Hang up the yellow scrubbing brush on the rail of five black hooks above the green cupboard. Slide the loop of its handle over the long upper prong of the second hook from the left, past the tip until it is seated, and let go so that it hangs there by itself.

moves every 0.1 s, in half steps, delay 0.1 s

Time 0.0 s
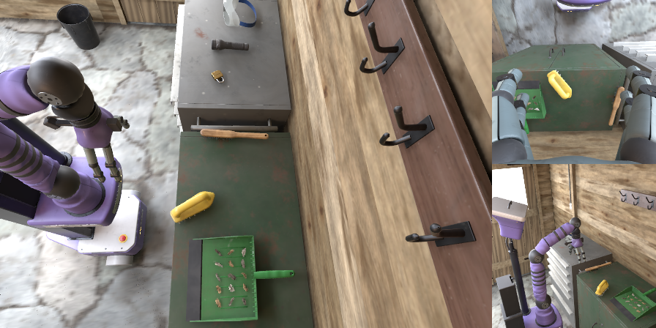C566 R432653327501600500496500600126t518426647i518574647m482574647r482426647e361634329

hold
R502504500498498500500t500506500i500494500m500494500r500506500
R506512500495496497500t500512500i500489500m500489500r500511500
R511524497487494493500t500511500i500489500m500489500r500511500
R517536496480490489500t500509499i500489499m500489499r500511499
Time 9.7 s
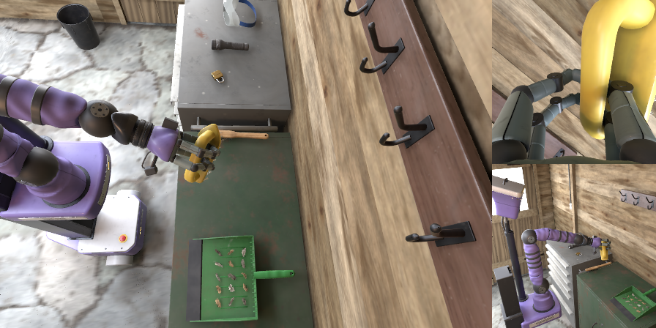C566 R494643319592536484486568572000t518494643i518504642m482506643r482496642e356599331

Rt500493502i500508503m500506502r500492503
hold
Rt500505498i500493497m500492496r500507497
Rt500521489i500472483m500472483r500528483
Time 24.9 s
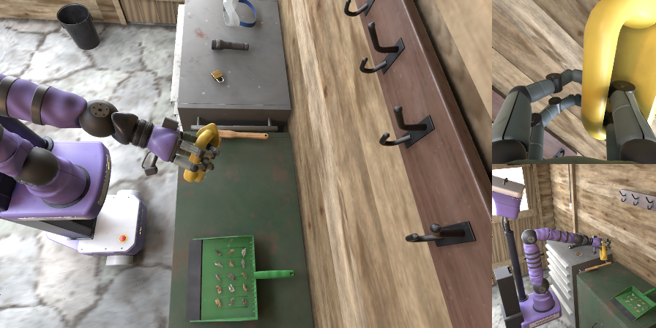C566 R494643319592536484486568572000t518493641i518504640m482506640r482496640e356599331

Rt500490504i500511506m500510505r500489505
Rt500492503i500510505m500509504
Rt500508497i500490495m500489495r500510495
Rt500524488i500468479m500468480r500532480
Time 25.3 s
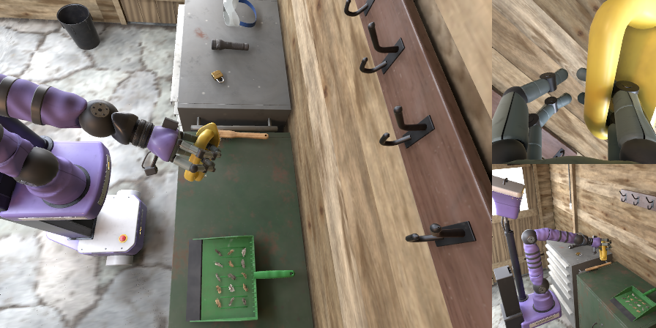C566 R494643319592536484486568572013t518484644i518513645m482514645r482487644e356599331

Rt500531481i500459468m500459469r500541469
Rt500521487i500471478m500469477r500530478
Rt500514491i500479486m500477485r500522486
Rt500508496i500487493m500485492r500513493
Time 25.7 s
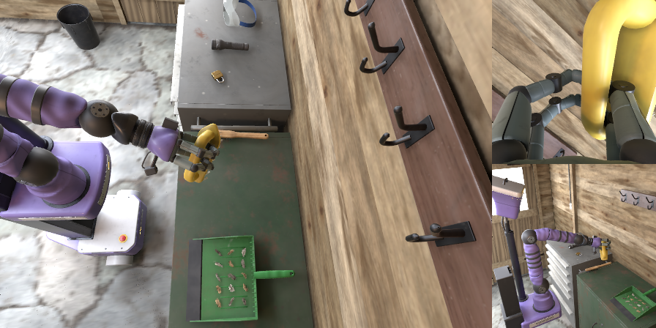C566 R494643319592536484486568572000t518494641i518503640m482505640r482496639e356599331

Rt500501499i500496498m500494497r500505498
Rt500495502i500505503m500503502r500496502
Rt500490503i500511505m500510504r500489504
Rt500492503r500490504
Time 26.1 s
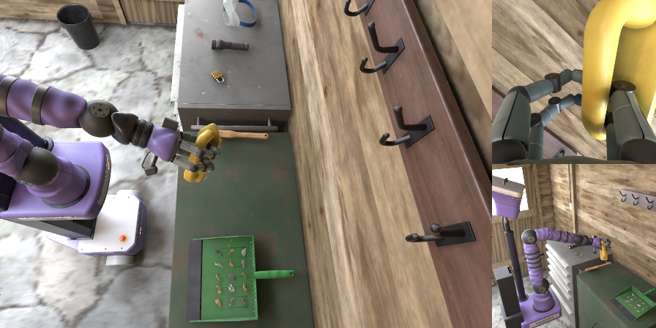C566 R494643319592536484486568572000t518491641i518505641m482507641r482494641e356599331

Rt500507497i500491495m500490495r500509495
Rt500524488i500469480m500469481r500531481
Rt500531481i500459469m500459470r500540470
Rt500521487i500471479m500470478r500530479
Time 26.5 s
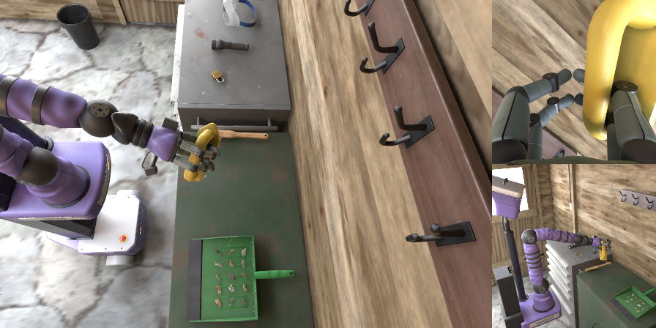C566 R494643319592536484486568572000t518493641i518504640m482506640r482495640e356599331

Rt500514491i500479486m500477485r500522486
Rt500508496i500487493m500486492r500513493
Rt500501499i500496498m500494497r500505498
Rt500495502i500505503m500504502r500496502
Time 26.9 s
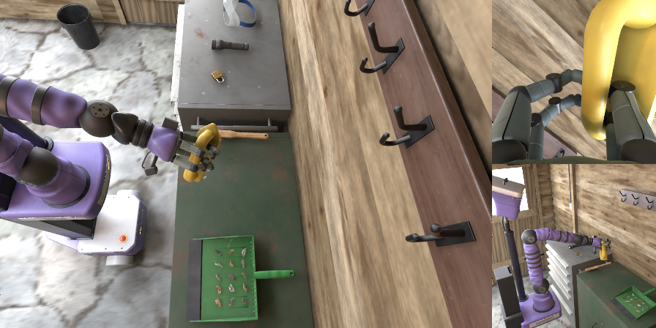C566 R494643319592536484486568572000t518494641i518503640m482505640r482496640e356599331

Rt500490504i500512506m500510505r500489505
Rt500492503i500511505
Rt500507497i500491495m500490495r500509496
Rt500524487i500468479m500468479r500531480
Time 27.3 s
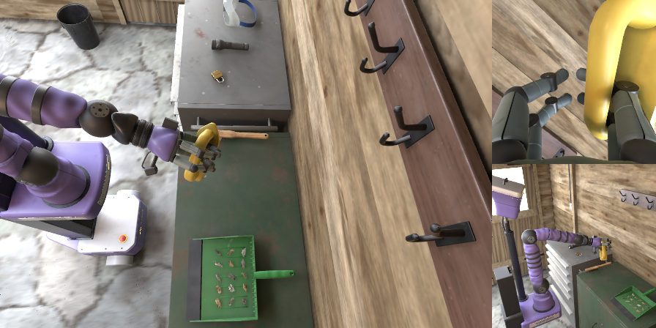C566 R494643319592536484486568572012t518485644i518513645m482514645r482487644e356599331

Rt500531481i500459468m500459469r500540469
Rt500521486i500471478m500470477r500530477
Rt500514491i500479486m500478486r500522486
Rt500508496i500487494m500486493r500514493
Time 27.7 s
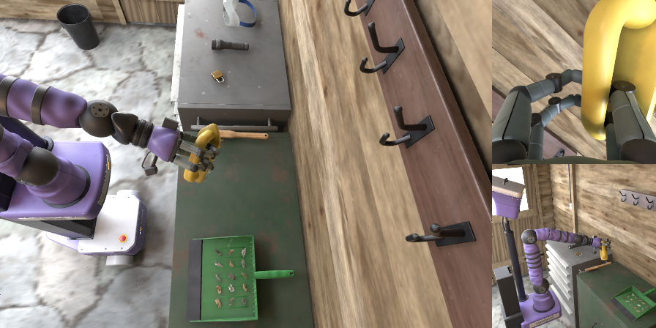C566 R494643319592536484486568572000t518494641i518503639m482505640r482496639e356599331

Rt500501499i500496499m500495498r500505498
Rt500494502i500505503m500504502r500496502
Rt500490503i500511505m500511504r500489504
Rt500492503r500490504
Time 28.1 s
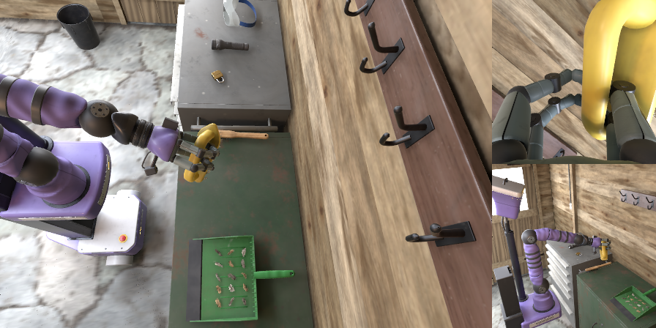C566 R494643319592536484486568572000t518492641i518504641m482506641r482494640e356599331

Rt500507498i500491496m500491496r500509496
Rt500524488i500469480m500468481r500531481
Rt500531481i500459468m500459470r500541470
Rt500521486i500471478m500469478r500530478
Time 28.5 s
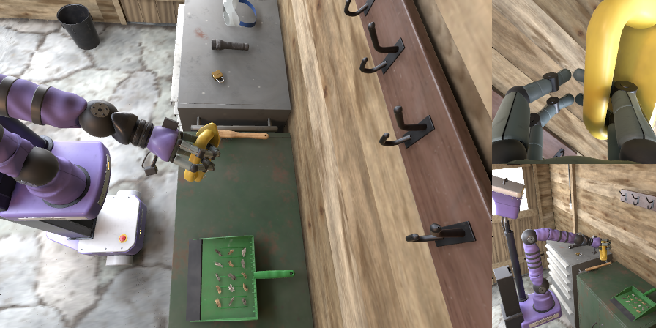C566 R494643319592536484486568572000t518493641i518504641m482506640r482495640e356599331

Rt500514491i500479486m500478486r500522486
Rt500508495i500487493m500486492r500513492
R500502500t500501499i500496499m500494498r500505498
R501510502498502501500t500495502i500505503m500504502r500496502
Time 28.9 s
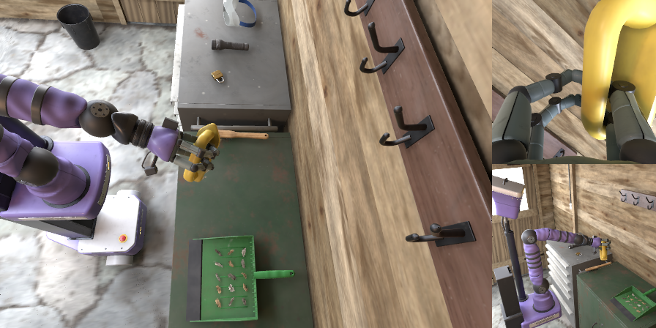C566 R494643319592536484486568572000t518493641i518503640m482506640r482496640e356599331

R500522506493504504500t500491504i500512506m500510505r500489505
R501540513487508509500i500511505
R504556517482512512500t500503499i500496498m500496498r500504498
R507568520478514513500t500520490i500473483m500473484r500527484
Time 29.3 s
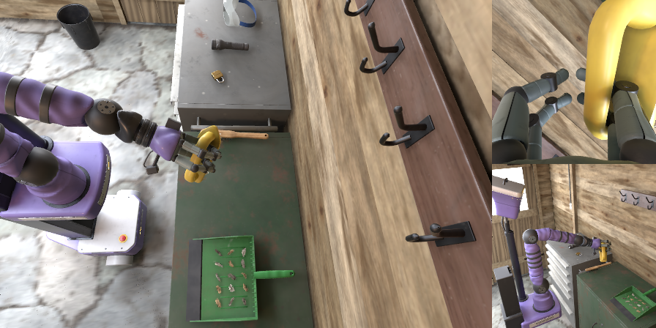C566 R494646320591537480487570570008t518486644i518511644m482511644r482489643e358599331

R505572522476514514500t500531481i500458468m500459469r500541470
R504574524476514514500t500524484i500467474m500467474r500533475
R504576524478514515500t500516490i500476484m500475483r500524484
R506578524478516515500t500510494i500485491m500483490r500516491
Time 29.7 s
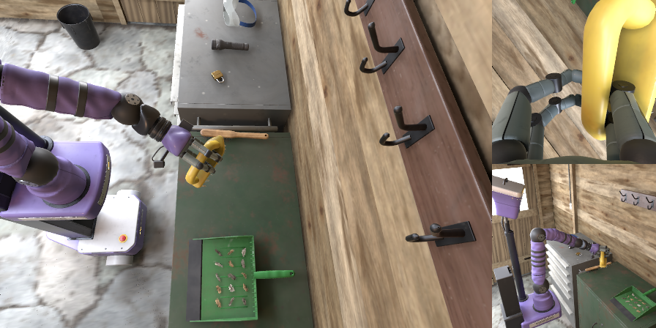C566 R495664324583542462485581557000t518494641i518503640m482505640r482496639e371600331

R504576524476516514500t500503498i500493497m500491496r500507497
R505576522475516516500t500497501i500502502m500501501r500498501
R505576522475514516500t500490504i500512506m500510505r500489505
R507576522476514514500i500511505m500510504
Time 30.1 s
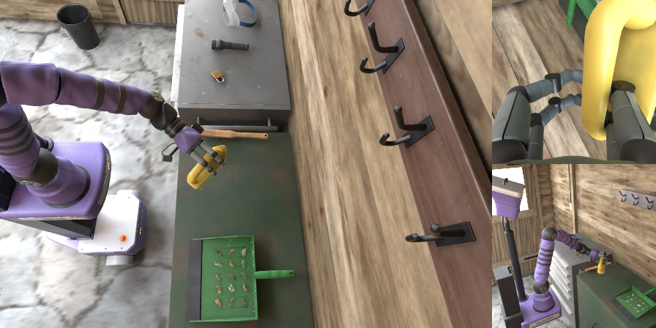C566 R496679328574543447482587545000t518492641i518504640m482506641r482495640e391604334

R505576522478516515500t500502500i500497499m500497499r500503499
R505572520480514513500t500520490i500473484m500474485r500526485
R504568516483510510500t500532480i500458468m500459469r500541469
R501560511488508507500t500524484i500467473m500467474r500533474
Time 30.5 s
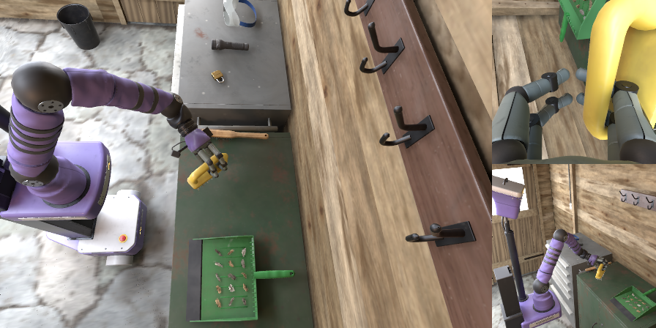C566 R497698333561539431475592530000t518492642i518505642m482506641r482494641e412615342

R500552506493504504500t500516490i500476483m500475483r500524483
R500544502t500510495i500484491m500483491r500516491
R500536500t500503498i500492496m500492496r500507496
R500528500t500497501i500502501m500501500r500498501
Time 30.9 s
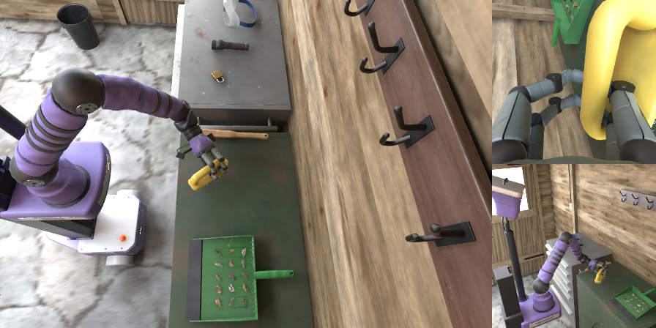C566 R497710335557537426473593525000t518494641i518504640m482505640r482496640e421623347

R500520500t500490504i500511506m500510505r500489505
R500512500i500511505m500510504
R498506500t500494502i500507503m500507503r500493503
Rt500497501i500504501m500504502r500496502
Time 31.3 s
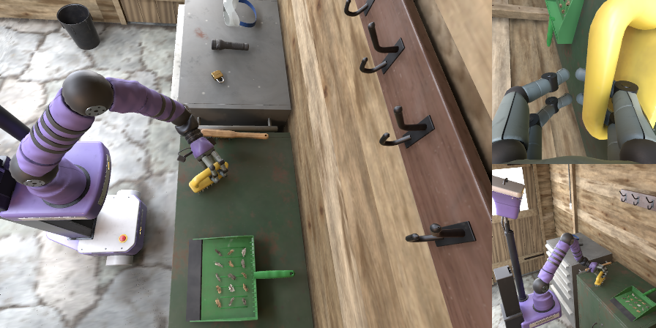C566 R497715335557537426473593525010t518485644i518512645m482513644r482488644e424626348

R500500500t500495501i500507501m500507502r500493502
Rt500493502i500509502m500509502r500491502
Ri500507501m500507501r500493501
Rm500503500
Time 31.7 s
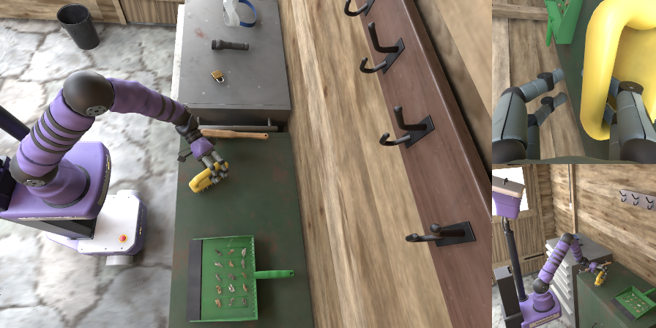C566 R497716335557537426473593525023t518480646i518519646m482520646r482480646e424626348

R500498500t500500501i500501500r500499500
Rt500501500m500499500r500501500
hold
Ri500499500
hold
R498498500t500498500i500502500m500503500r500498500
R492498500502498500500
